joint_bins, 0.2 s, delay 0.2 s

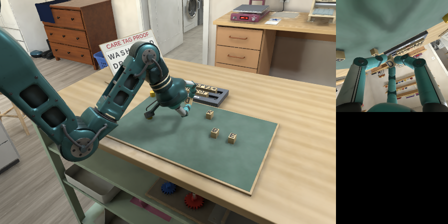R joints 22 10 123 -14 -111 -51, 505 -157 90, 77 -2 -64, 56 51 66, 21, tips 0 -22 152, 13 7 150, -18 10 152. Torso joints 689. Base. Camera -90 -481 494, 69 46 -55, 52 -85 -6

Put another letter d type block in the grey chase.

125 138 113 157 128 213 12 128 128 128 128 128 128 127 127 129 128 128 128 128
